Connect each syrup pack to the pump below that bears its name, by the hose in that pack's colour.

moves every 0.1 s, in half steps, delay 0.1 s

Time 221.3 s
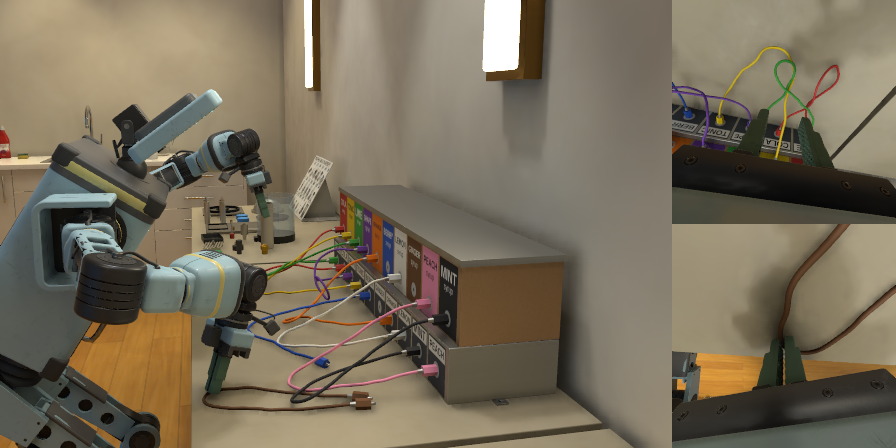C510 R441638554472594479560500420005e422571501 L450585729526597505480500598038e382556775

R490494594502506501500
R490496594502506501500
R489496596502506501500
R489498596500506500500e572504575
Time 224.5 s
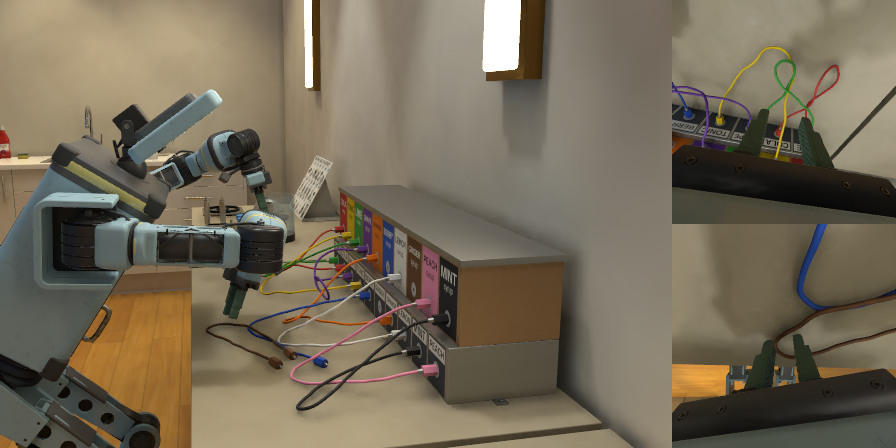C510 R438631646471593477562500422025e463574582 L450585729526597505480500598038e382556775

R557456490497464501500e500462511
R555458484497464501500e499444508
R554458480497464501500e497436501
R552460470497464501500e495432496
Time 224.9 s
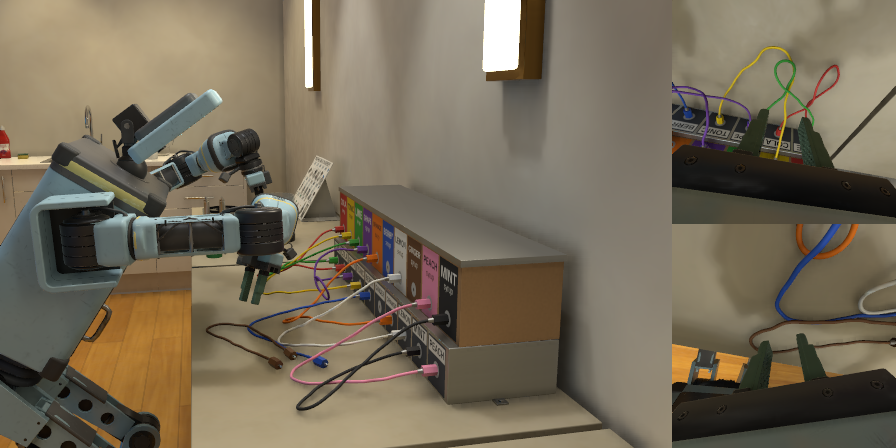C510 R450622643477592468581500441032e462563584 L450585729526597505480500598038e382556775

R548466460497464503500e493434486 Le500500500
R544472449497464501500e494446473
R538478442496464500500e492448468
R531482437496464500500e494464458
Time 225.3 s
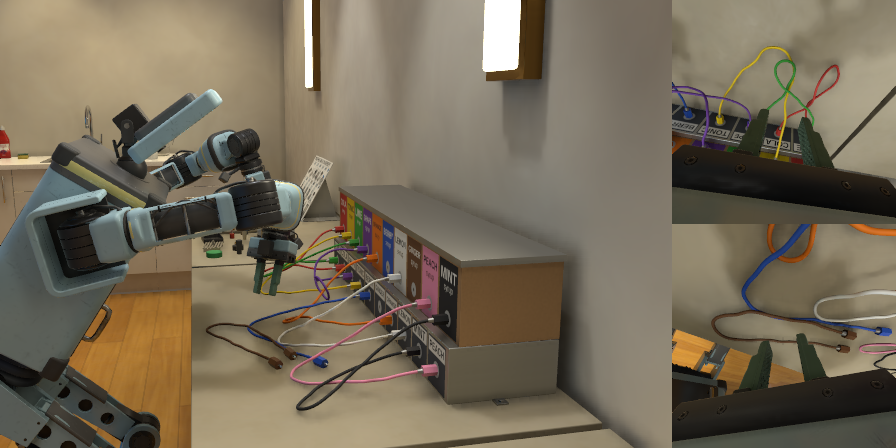C510 R460615632486591461594500465032e461550579 L451585729526596505480500598038e382556775

R526486435496464500500e495474452
R523488431497462501500e491468450
R523490431496464500500e487464449
R523490431496464500500e488476447
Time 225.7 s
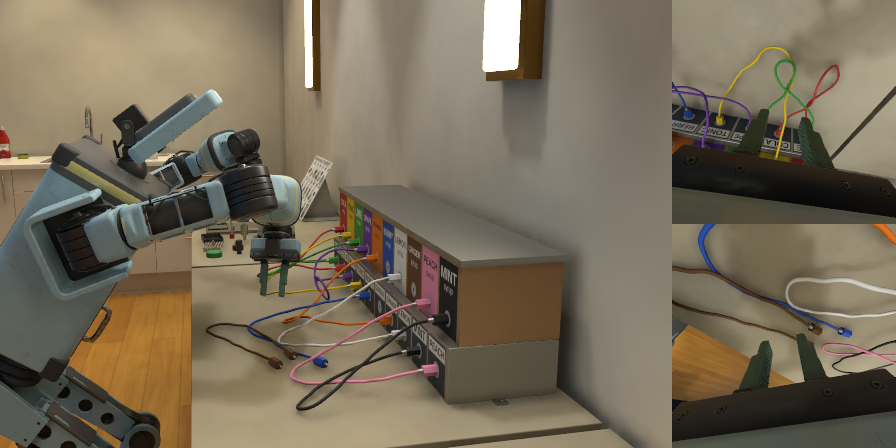C510 R465613619495590457599500490032e460545570 L451585729526597505480500598038e382556775

R525490432496464500500
R525492432496464498500
R522498433496464498500
R519514441496464498500
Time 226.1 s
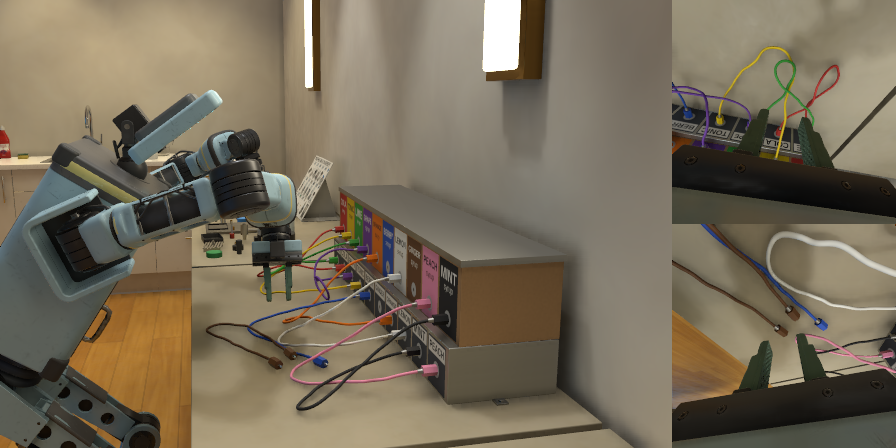C510 R470611602510589454598500521032e456542554 L450585729526597505480500598038e382556775

R516532452496464498500
R510552472496464498500
R505564489496466498500e506524496
R503560499496470498500
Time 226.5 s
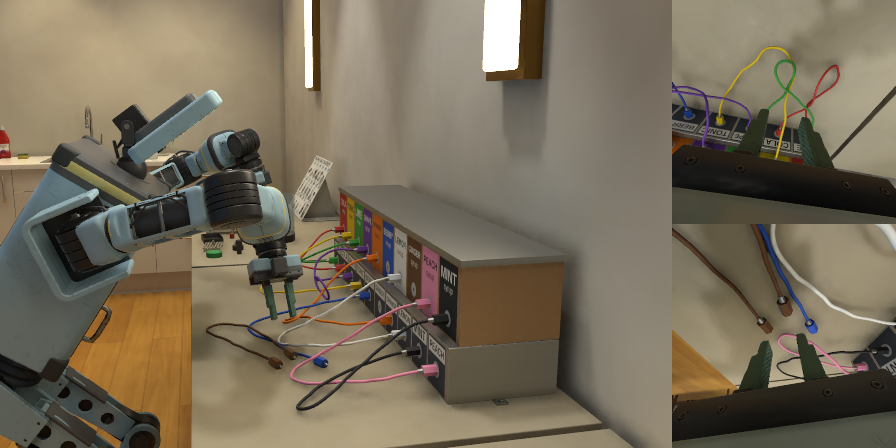C510 R473621595523587457589500546032e456546547 L450585729526597505480500598038e382556775

R502546501498478499500e508532501
R500526500500488500500
R498508499500496500500
hold
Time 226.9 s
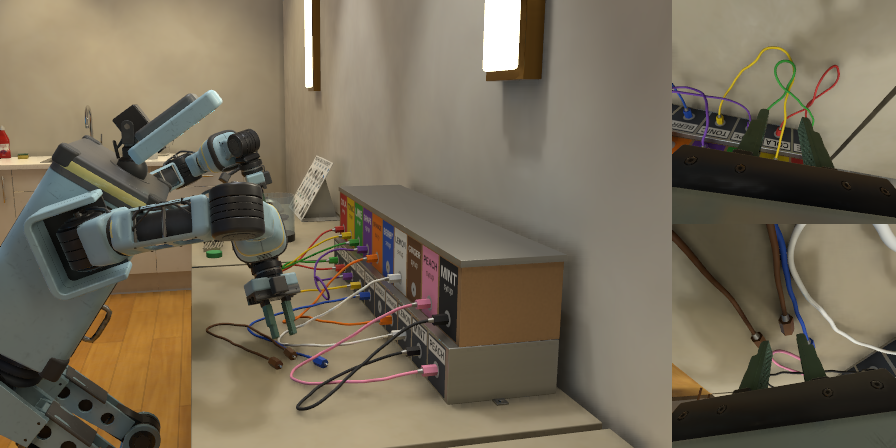C510 R473628595528587459583500556032e457550547 L451585729526597505480500598038e382556775

hold
R507506499500504500496
R513516495500508500500
R511526494499508502500
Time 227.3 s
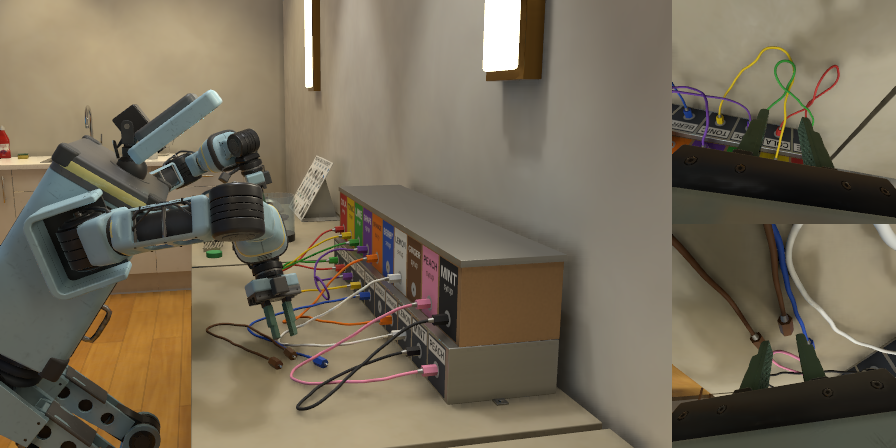C510 R474629595526587458585500553028e457552547 L450585729526597505480500598038e382556775

R509532495499506502500
R505530498500504500500
R499524497
R488512493
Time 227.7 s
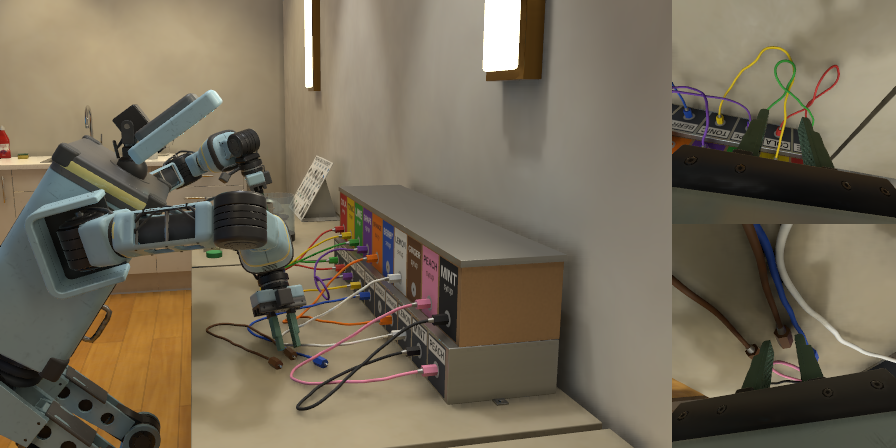C510 R475635594524587456586501550028e458555548 L450585729526597505480500598038e382556775

R481506489
R488508493
R499514497
hold
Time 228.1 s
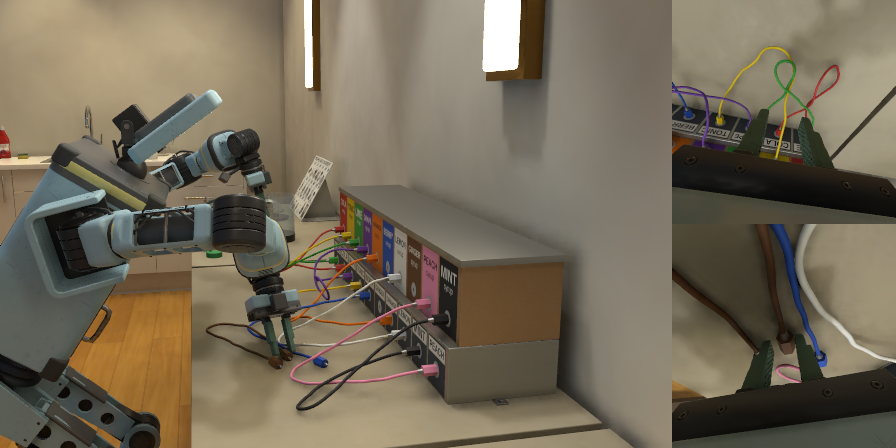C510 R473638593525587457586501551028e458557547 L450585729526596505480500598038e382556775

R502504501
hold
R500500500500500500472
hold
hold
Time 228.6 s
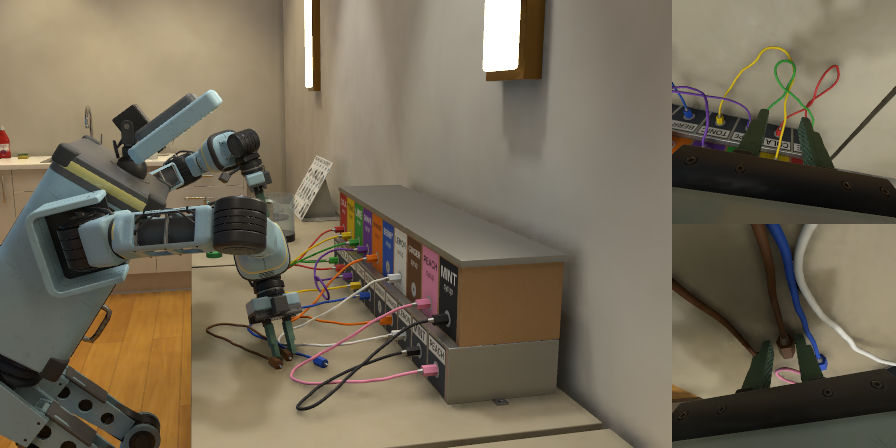C510 R473638593525587457586501551020e458557547 L450585729526597505480500598038e382556775

hold
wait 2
R496476509
R492452518500496500500
R492434529498486499500
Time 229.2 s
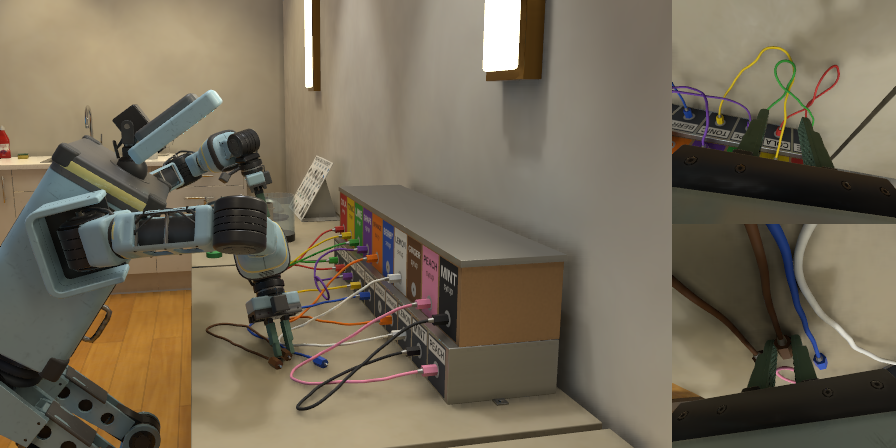C510 R473635594525587457586501551019e458554548 L451585729526597505480500598038e382556775

R493426536498476499500e494450515
R494432545500468500500
R498442549500464500500
R505456554500462500500
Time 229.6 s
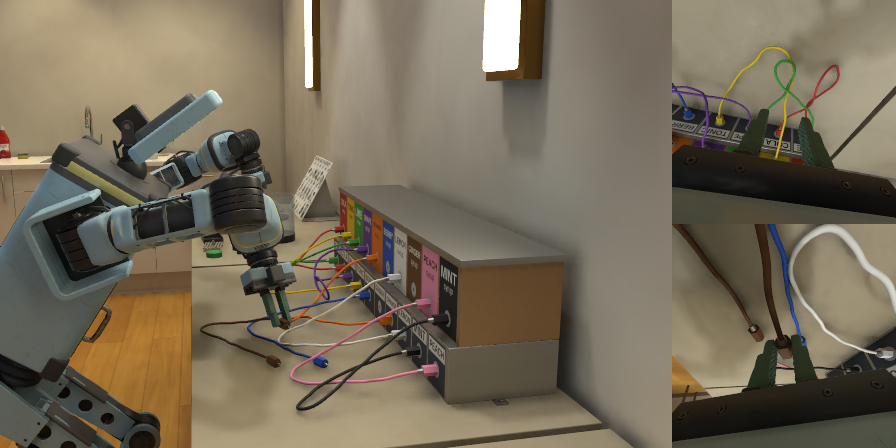C510 R471621601532586461577501564019e457547551 L450585729526597505480500598038e382556775

R510466563500462500500
R515474567500462500500
R516482568500462500500
R521490568500462500500e504492537
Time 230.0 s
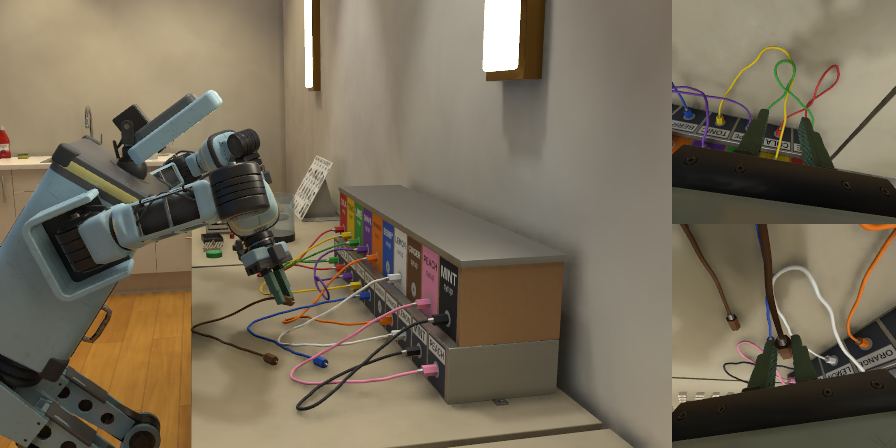C510 R473613615541586472555501583019e457542557 L450585729526597505480500598038e382556775

R528496566500462500500
R538500562501462498500
R545508557501462498500
R551512548501462498500
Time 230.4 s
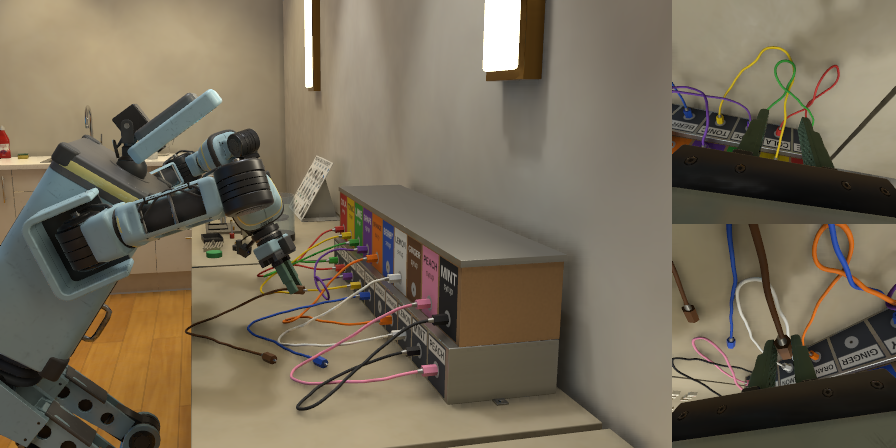C510 R481612631549586486526501597019e459543565 L450585729526597505480500598038e382556775

R557516540500462500500
R561520531500462500500
R565524526501464498500
R569528523503464499500e505522493
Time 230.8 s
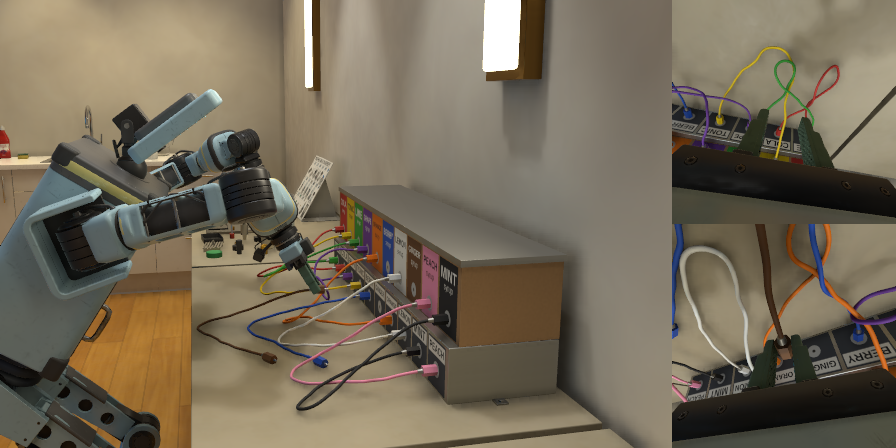C510 R493616639551586500497502600019e460548565 L450585729526597505480500598038e382556775

R573532523503466499500
R579538523501478498500
R579544523500490500500
R566540518
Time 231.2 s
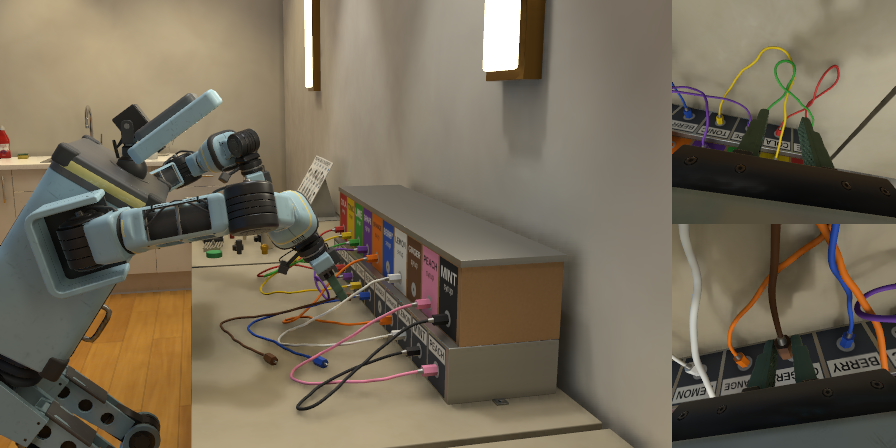C510 R510624644550586511477501597019e462556569 L450585729526596505480500598038e382556775

R549532512
R527518507
R508506501
hold
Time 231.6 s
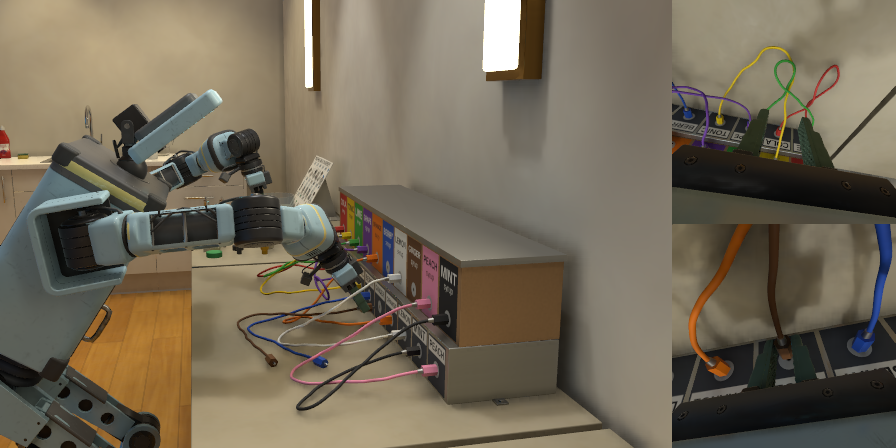C510 R519630647550586511476501597019e463560572 L451585729526597505480500598038e382556775

hold
R506500502500502500500
R512500503500504500500
R514500504
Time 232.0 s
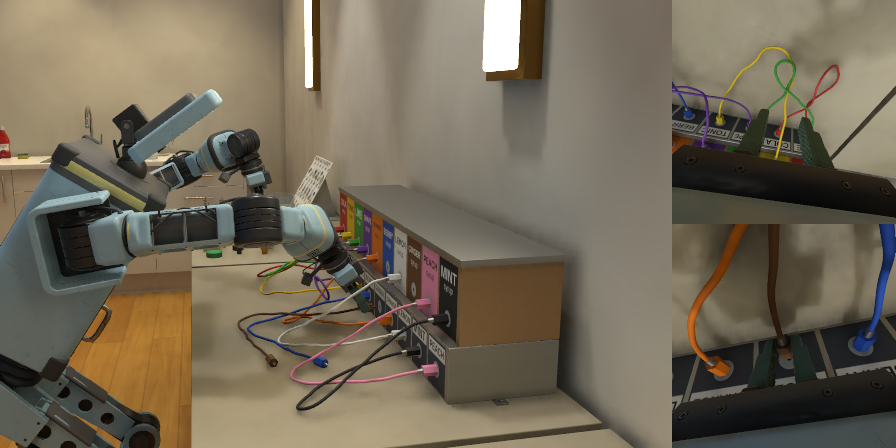C510 R520630647550586511477501597019e463560573 L450585729526597505480500598038e382556775

R514500504
R516500503
R520500504
R529500504
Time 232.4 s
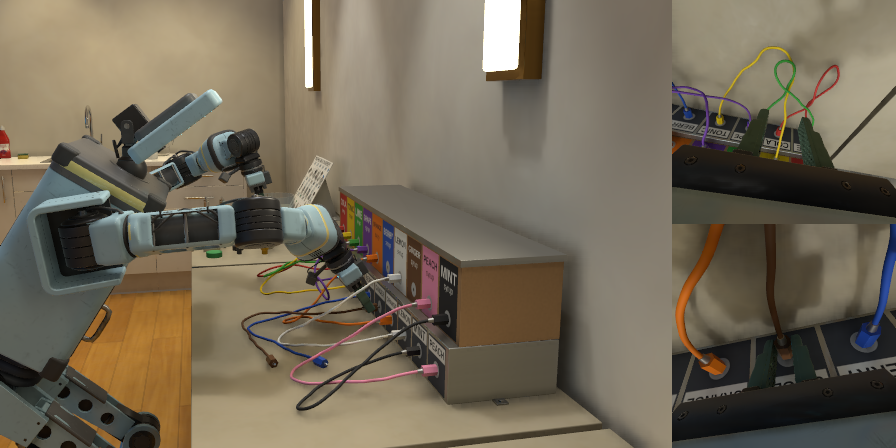C510 R522630647549586510478501598019e463561575 L450585729526596505480500598038e382556775

R535500504
R533500503
hold
R525500502
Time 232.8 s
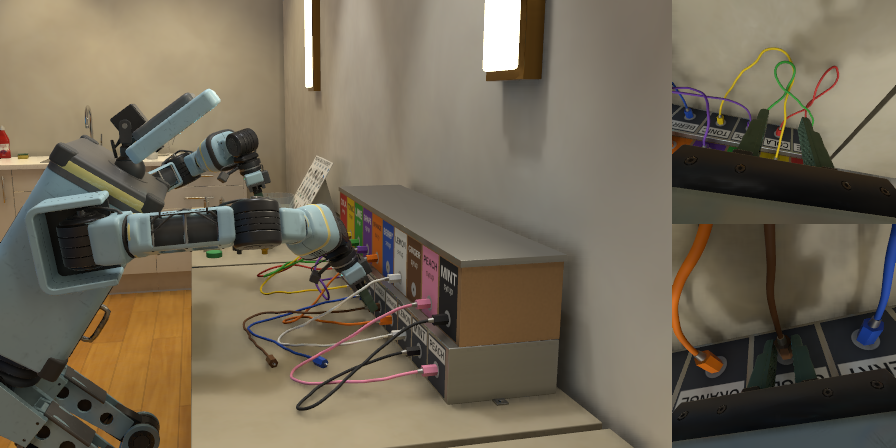C510 R524630648547587510478501598019e463562577 L450585728526596505480500598038e381556775

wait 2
R529500504
R531500505
R533500505
R529500504
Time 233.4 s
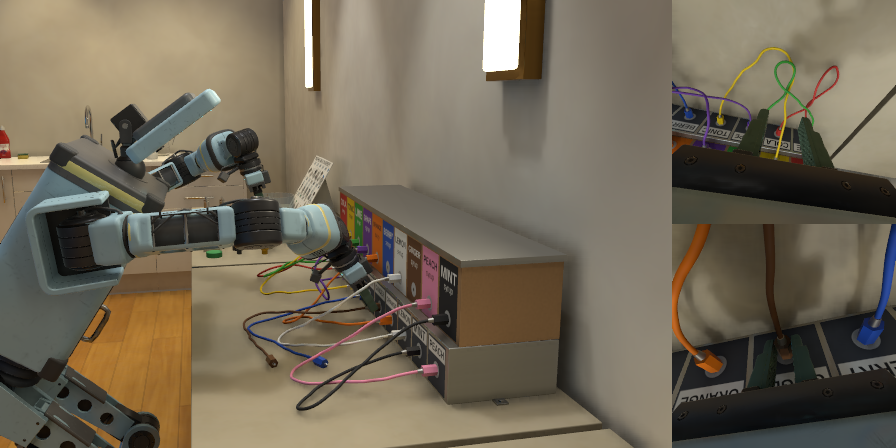C510 R524630648547588509478501598019e463562578 L450584728526596506480500598038e382556775

R513500499
R497500497
R493500497
hold
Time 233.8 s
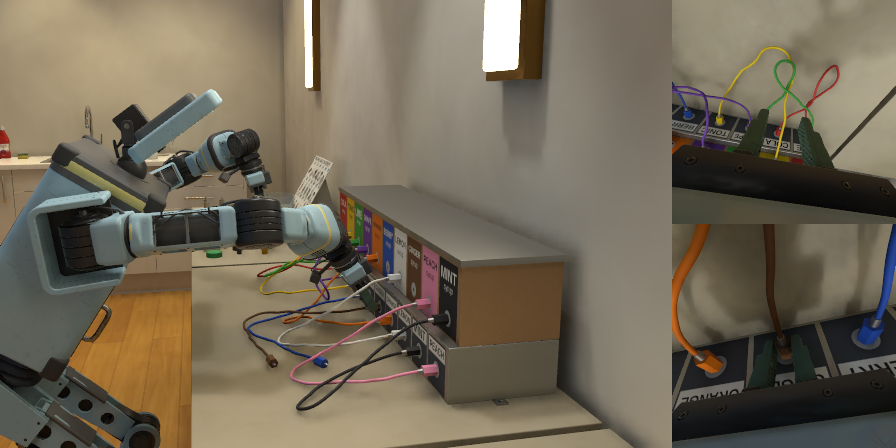C510 R524630648549586510478501598019e463561575 L451585729526597505480500598038e382556775

hold
hold
R494500498499500502519
hold
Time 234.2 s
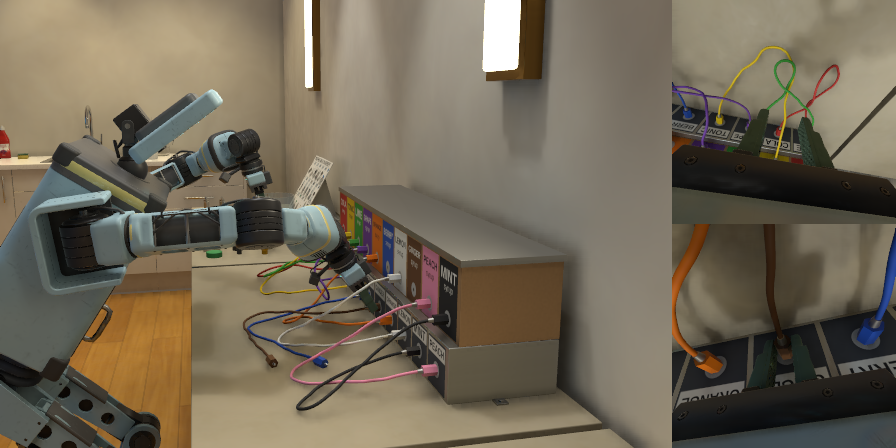C510 R524630648550586511478501598020e463562575 L451585729526597505480500598038e382556775

hold
hold
hold
hold
hold
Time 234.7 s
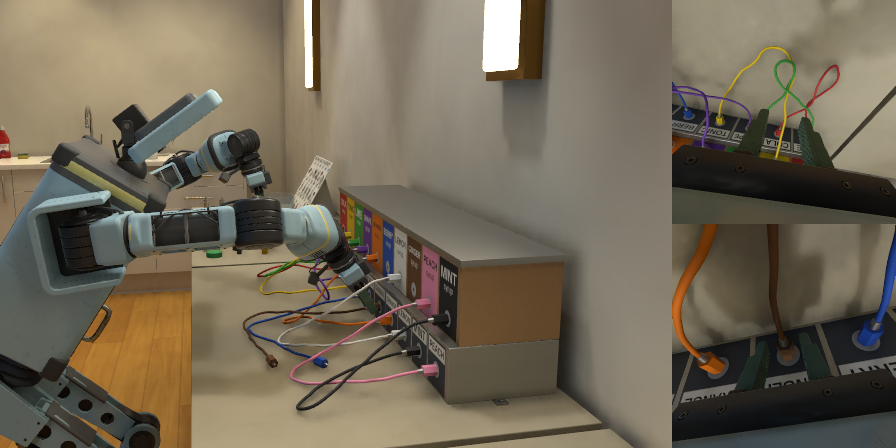C510 R523630647549586510478501598038e463561575 L450585729526597505480500598038e382556775

R486478498
R472454494
R465430485500504500500
R462418477500508500496e488442467
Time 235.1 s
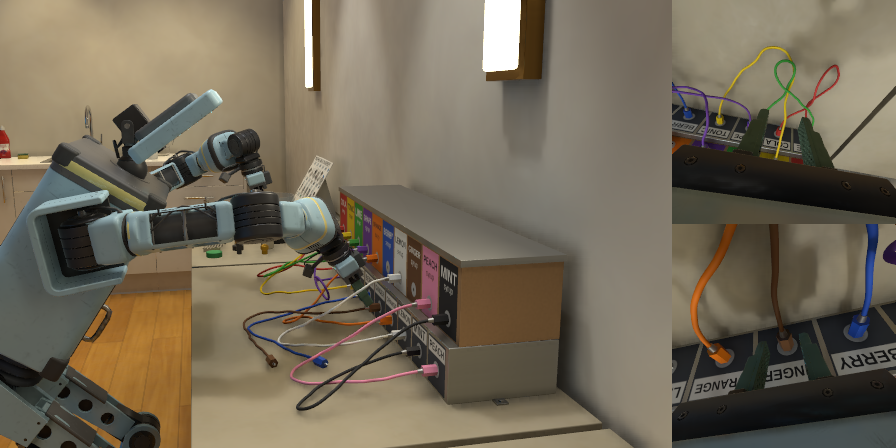C510 R518621646550586510479501598038e462555571 L450585729526597505480500598038e382556775

R466412468500516500500e486438472
R472414460499524502500
R475420446499530502500
R475432432500532500500
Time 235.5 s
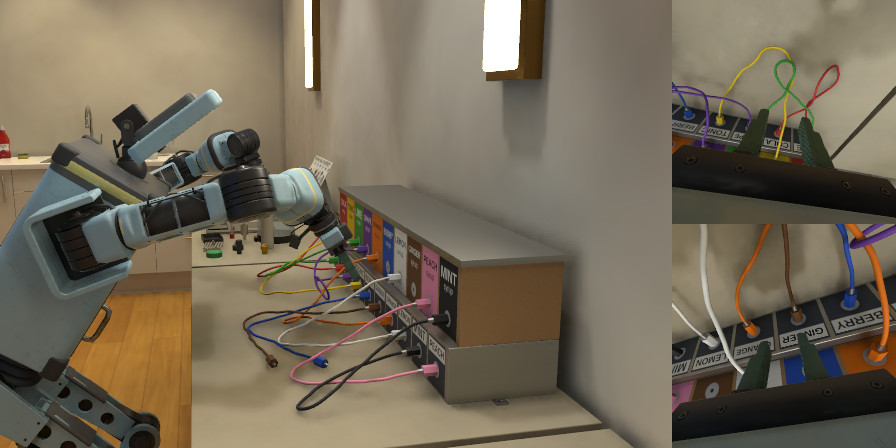C510 R511602637551586502495501600034e458543564 L450585729526597505480500598038e382556775

R472454418500534500500
R468478408499534502500
R468500403499534502500
R468514401500534500500e478494436
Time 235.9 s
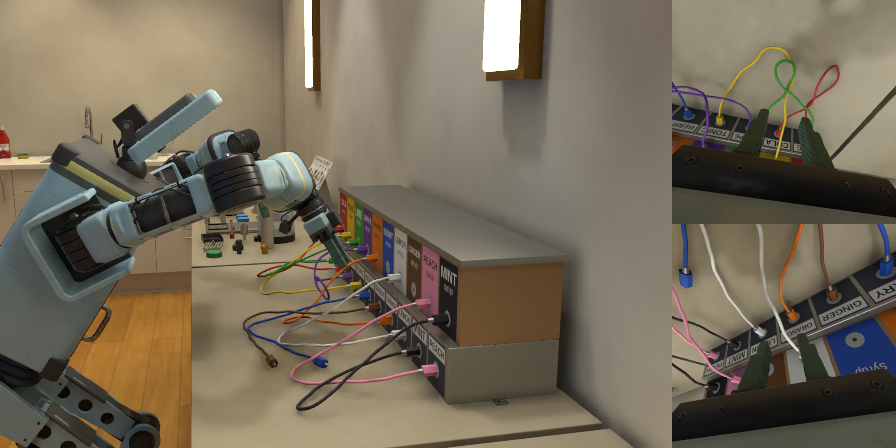C510 R505596617549586489521500598034e454539551 L450585729526597505480500598038e382556775

R468520401500534500500
R466520403499534502500
R468522403501534503500
R469528406501532503500
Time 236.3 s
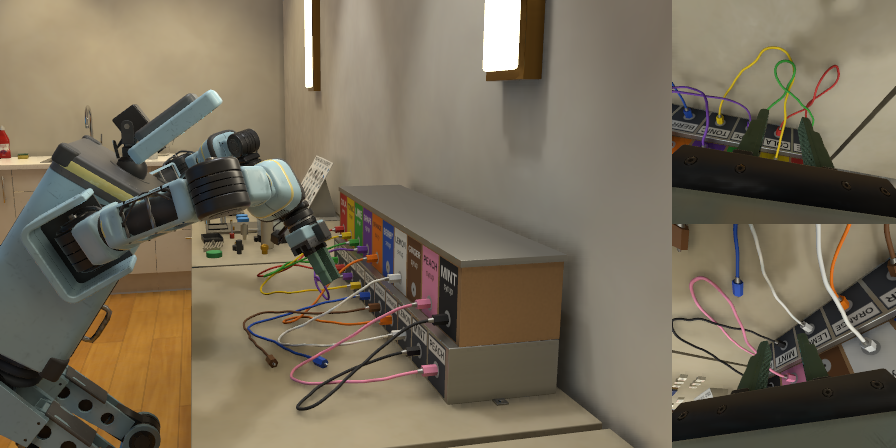C510 R498600599546586479542500591034e450539540 L450585729526597505480500598038e382556775

R473546421500532500500
R480566439498534499500e496524479
R488584467499532502500e512526503
R497592488499526502500
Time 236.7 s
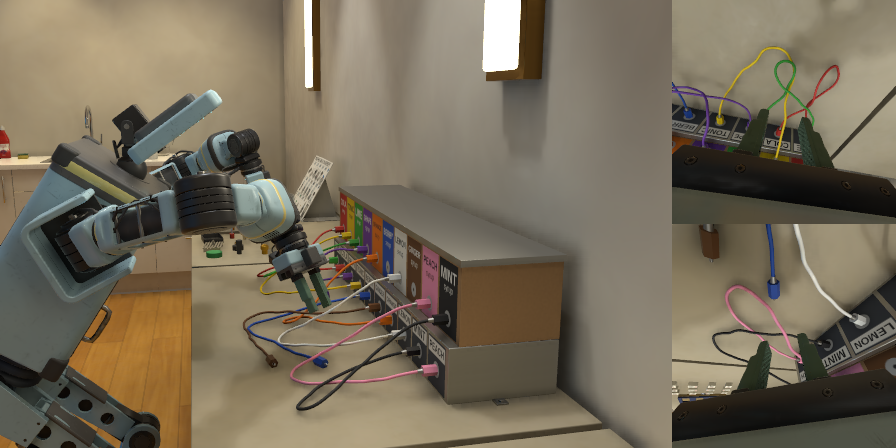C510 R493614582538587467565500576034e447546530 L450585729526596505480500598038e382556775

R499584497500516500500
R500566500500508500500
R499534502
hold
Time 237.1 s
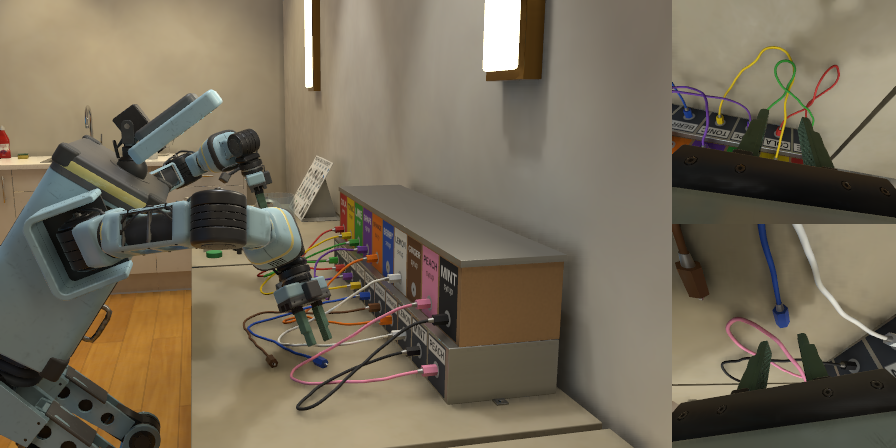C510 R492628582535587464571500570034e451552533 L451585729526597505480500598038e382556775

R500500500
hold
R500502500500502500497
R496510505500504500500
R494520508500506500500
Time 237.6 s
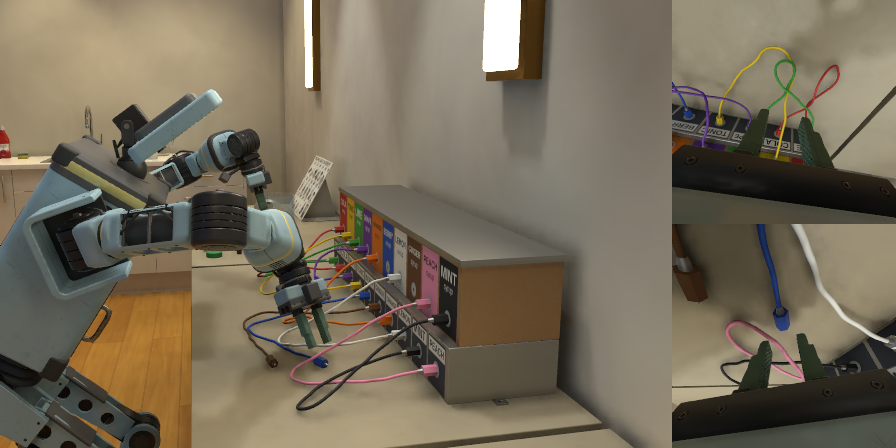C510 R492628582535587464572500570031e451552533 L450585729526597505480500598038e382556775

R496530509499508502500
R497538507499508502500
R498536506
R499528502500502500500
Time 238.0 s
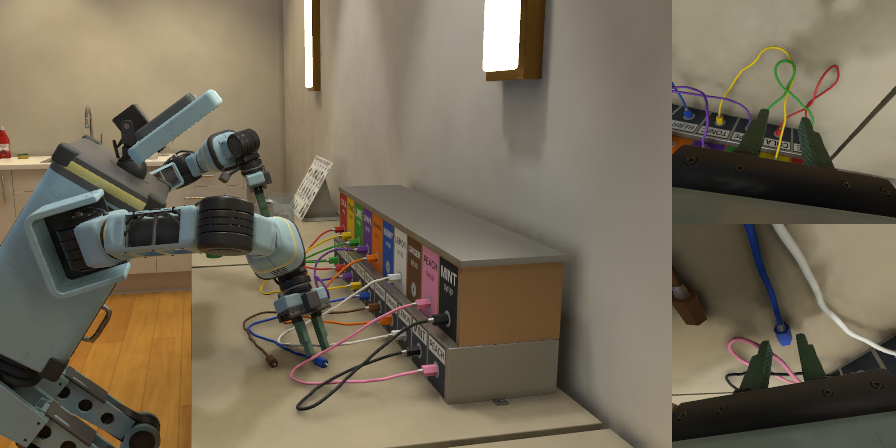C510 R491634584532587462575501566031e454556537 L450585729526597505480500598038e382556775

R505516493
R507508490
R505502493
hold
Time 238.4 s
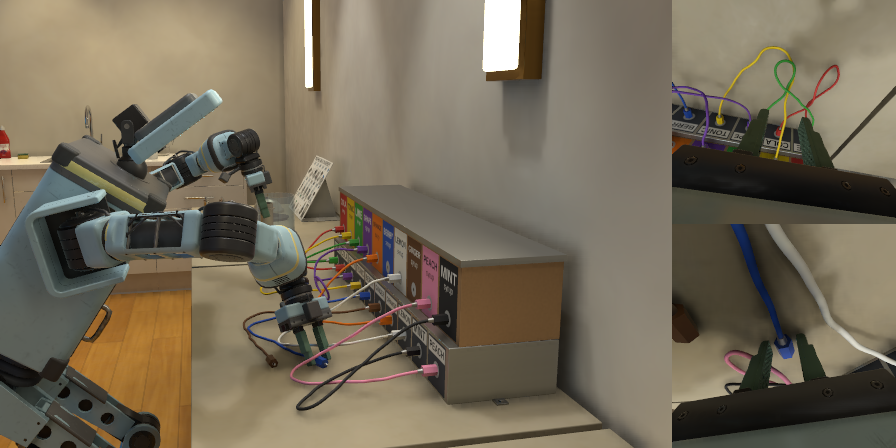C510 R492638583532587461576501565031e454558537 L450585729526597505480500598038e382556775

hold
R500500500500500500469
hold
hold
hold
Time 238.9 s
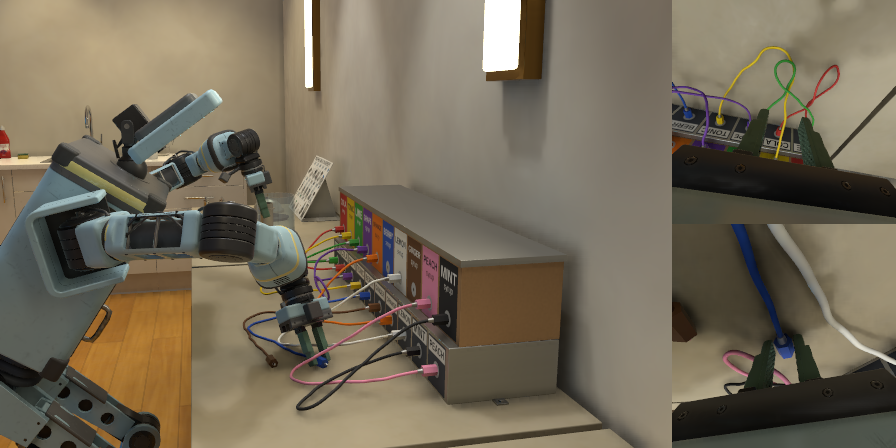C510 R492638583532587461576501565020e454558537 L450585729526597505480500598038e382556775

hold
hold
R496476505e496480498
R491450511500496500500
R486426518500488500500
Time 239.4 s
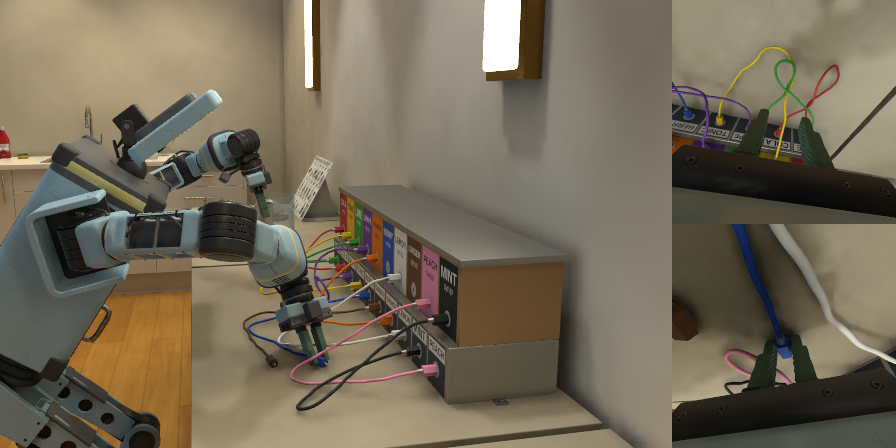C510 R492635583532587462576501565019e454555537 L451585729526597505480500598038e382556775

R482414523500480500500
R483412534500472500500
R485420546498466499500e489452506
R490430559498464499500
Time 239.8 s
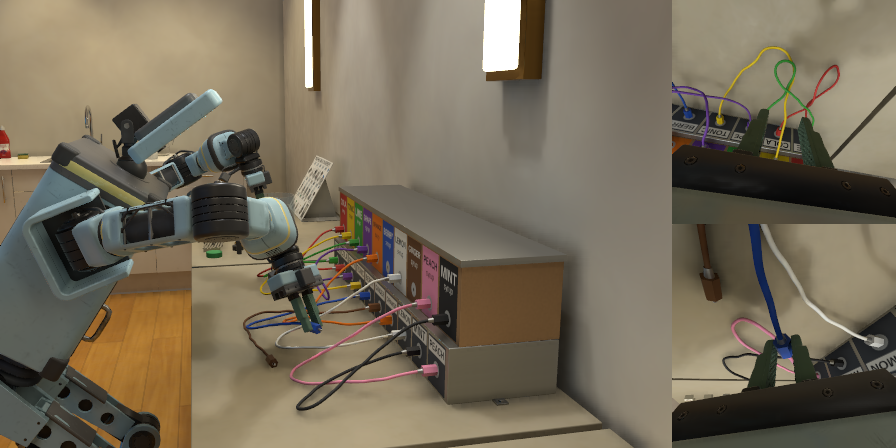C510 R489619589537587467566501575019e451548535 L450585729526597505480500598038e382556775

R493438571500462500500
R497448582500462500500
R500458587500462500500
R503464589500462500500
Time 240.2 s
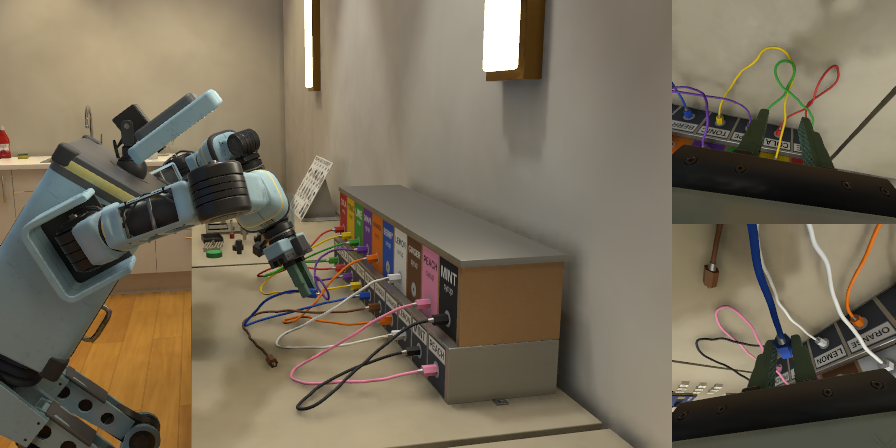C510 R487604606546586480539501592019e452539544 L450585729526597505480500598038e382556775

R510468589500462500500e509482550
R523476588502462501500e511490550
R537482586502462501500e513500547
R552494577501462498500e515510541
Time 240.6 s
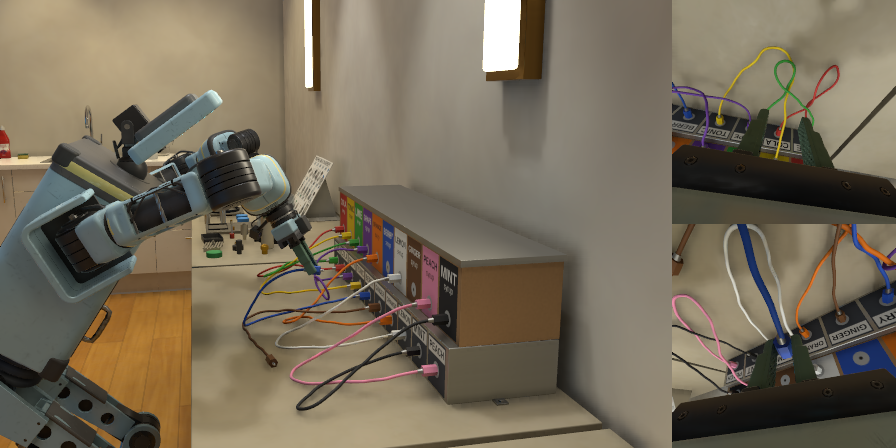C510 R491598625549587494511501599019e454537555 L450585729526597505480500598038e382556775

R564504569501464498500
R575512558501466498500
R583518551501470498500
R586522543501482498500
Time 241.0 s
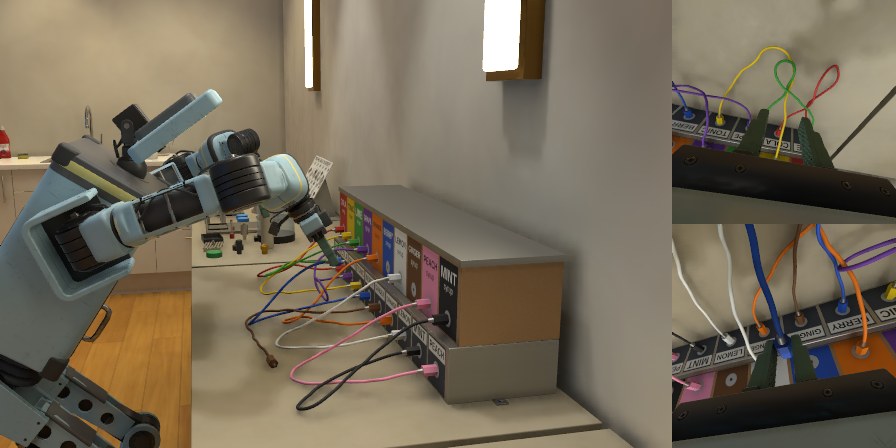C510 R505599640550586507484501599019e458542564 L450585729526597505480500598038e382556775

R584524536
R573524527500498500500
R556520516
R533512505
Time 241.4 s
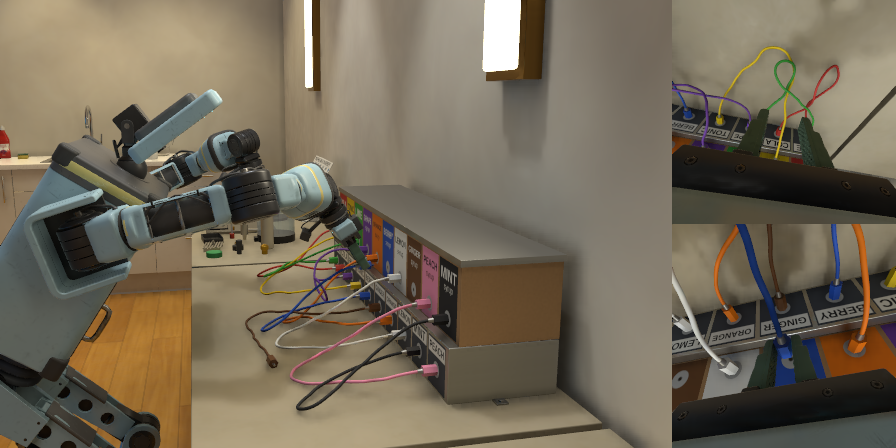C510 R522604648549587510478501597019e461549574 L451585729526597505480500598038e382556775

hold
hold
R501500498
R503500499
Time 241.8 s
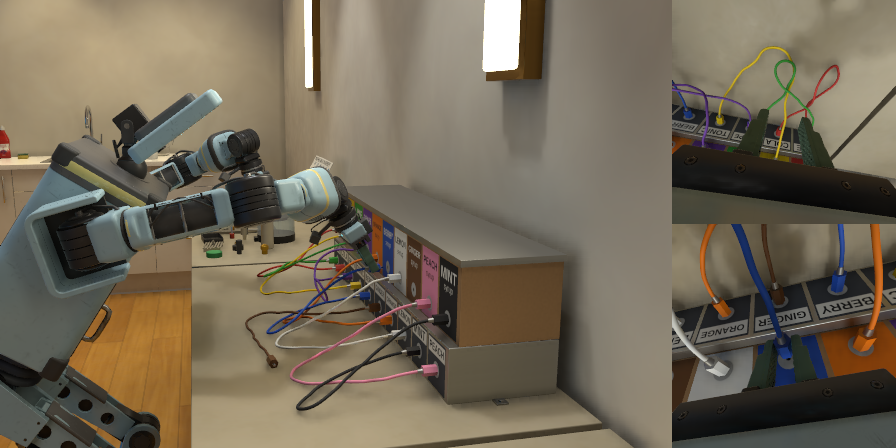C510 R524605648549586510478501598019e461550575 L450585729526596505480500598038e382556775

R509502499503502499500
R514502502
R514500502
R514500504
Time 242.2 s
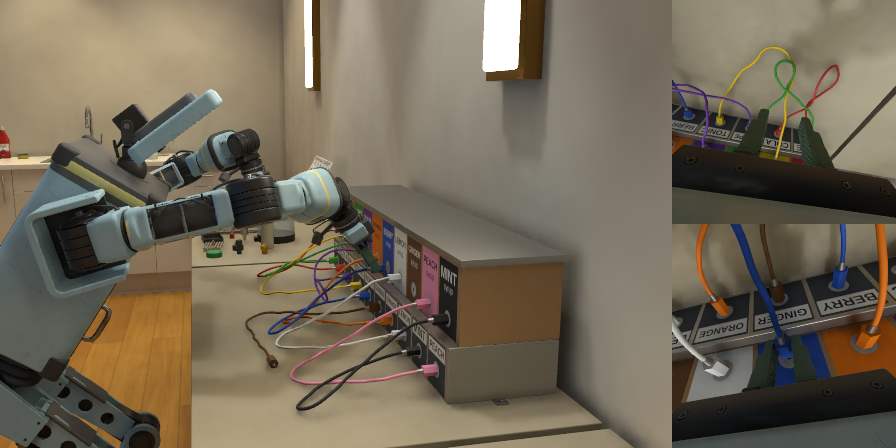C510 R526605648550586510479500598019e461551575 L450585729526597505480500598038e382556775

R517500505
R522500505
R529500504
R533500503
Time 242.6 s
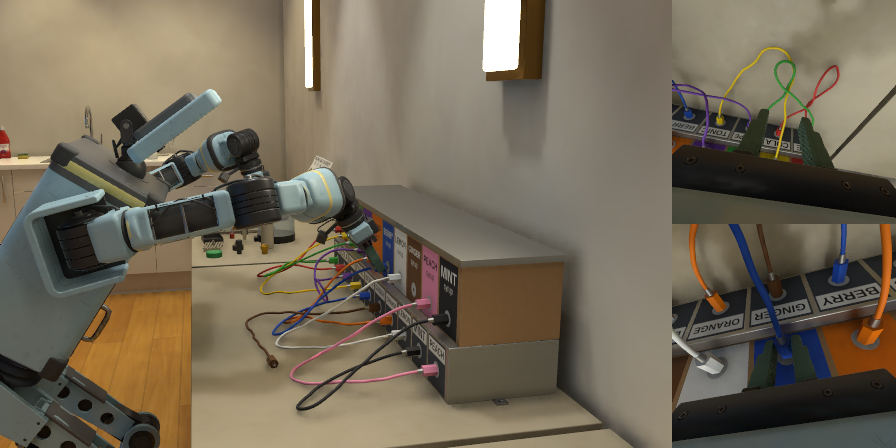C510 R529605649548587510479501598019e461552579 L450585729526596505480500598038e382556775

R532502503
hold
hold
hold
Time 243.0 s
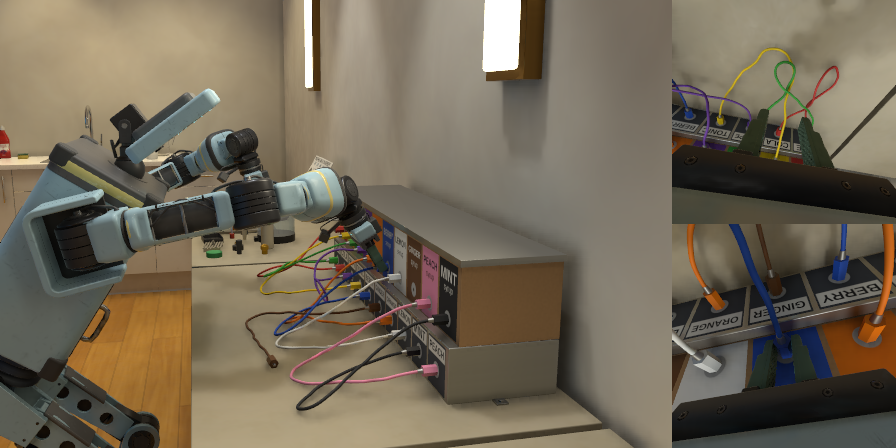C510 R530605649548587510479501598019e461553580 L450585728526596506480500598038e382556775

R530500502
R533500503
hold
R531500505
R515500500
